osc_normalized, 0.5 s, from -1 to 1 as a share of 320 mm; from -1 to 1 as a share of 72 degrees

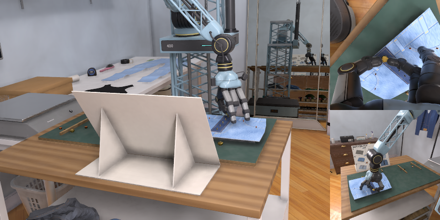R 554 362 52, 6 6 -100, 69 72 9, 11, tips 0 -19 158, 30 94 176, 0 15 161, -30 94 177. Base. Camera 1952 777 520, -86 -43 -29, -43 90 -7

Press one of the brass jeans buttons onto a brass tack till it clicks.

[0.001, 0.001, 0.000, 0.000, 0.000, 0.000, 1.00, 0.000, 0.000, 0.000, 0.000, 0.000, 0.000, 0.000, 0.000, 0.000, 0.000, 0.000, 0.000, 0.000, 0.000, 0.000]
